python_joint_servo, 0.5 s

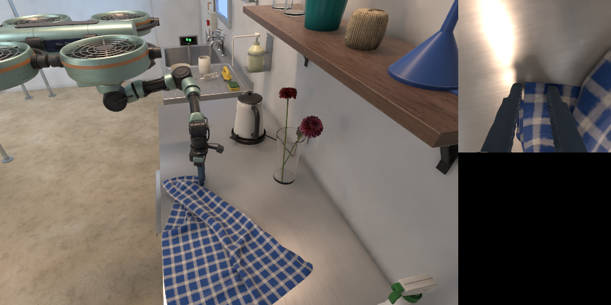R joints -6 102 105 101 80 72 -74, 374 -291 14, 0 -2 -100, -31 -95 2, 29. Torso joints 562. Camera 310 -1120 784, 17 77 -61, 98 -22 -1
arm.servo_j([-0.109, 1.786, 1.833, 1.771, 1.401, 1.254, -1.297])
arm.gripper.move(0.029)
torso.move(0.562)

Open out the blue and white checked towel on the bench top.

arm.servo_j([-0.075, 1.781, 1.838, 1.749, 1.401, 1.260, -1.311])
arm.gripper.move(0.006)
